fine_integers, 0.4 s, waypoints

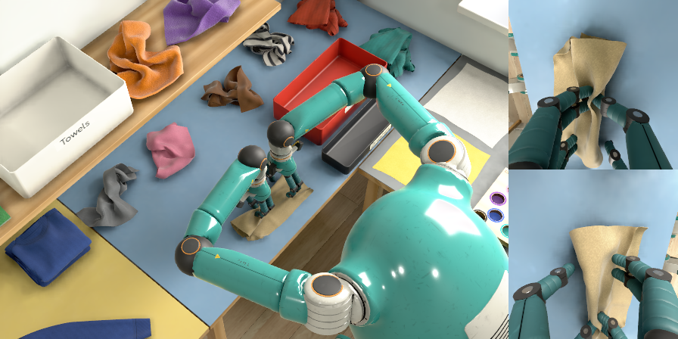R 474 -81 28, -1 0 -100, -100 0 1, 54, tips 0 -36 145, 12 35 147, -12 35 147. L 472 28 34, -2 -1 -100, 100 1 -2, 0, tips 0 6 143, 12 -8 145, -12 -8 145. Base. Camera -197 725 1614, 40 -41 -82, -76 -65 -4
47386,-8102,2781,22198,-22135,-135,5361,0,-3590,14528,1151,3473,14671,-1151,3490,14657,47213,2776,3403,-22046,-22201,332,0,0,647,14348,1151,-827,14540,-1152,-818,14515,0,0,0

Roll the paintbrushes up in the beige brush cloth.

47373,-8079,1881,22094,-22228,-326,5430,0,-3557,14532,1152,3460,14676,-1152,3477,14661,47183,2786,3462,-21998,-22232,444,0,0,278,14202,1151,-565,14400,-1151,-495,14396,-18,-7,4
